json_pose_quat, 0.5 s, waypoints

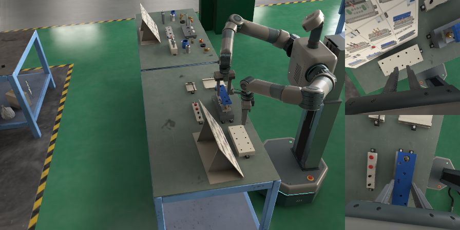R 593 -2 145, 0 0 -100, -100 -5 0, 58. L 541 314 162, 0 0 -100, -22 -98 0, 28. Base. Camera 1010 1671 1360, -3 -78 -63, -100 8 -5
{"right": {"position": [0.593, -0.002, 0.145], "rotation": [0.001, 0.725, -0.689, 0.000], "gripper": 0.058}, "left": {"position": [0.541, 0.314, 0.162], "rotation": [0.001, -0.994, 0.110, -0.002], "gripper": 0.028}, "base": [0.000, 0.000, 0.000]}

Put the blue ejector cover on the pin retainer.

{"right": {"position": [0.593, -0.003, 0.118], "gripper": 0.048}, "left": {"position": [0.540, 0.314, 0.162], "rotation": [0.002, -0.994, 0.110, -0.002]}}
